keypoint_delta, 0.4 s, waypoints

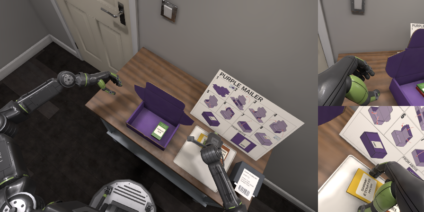R 315 939 226, 3 100 -1, 57 -1 82, 79, tips 15 0 125, 23 94 126, 6 94 125, -10 40 66, -21 39 59. L -154 801 459, 65 71 -27, -52 15 -84, 34, tips 15 -22 124, 21 -72 125, 4 -71 125, -12 -72 121, -27 -74 110. Base. Camera 1810, 6 91 42, 100 -7 0

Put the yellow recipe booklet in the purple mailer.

R501503501501499503496500495t500502500i500498500m500497500r500500500l500500500 L500500500498501496503499504t500500500m500500500r500500500l500500500 B500500500
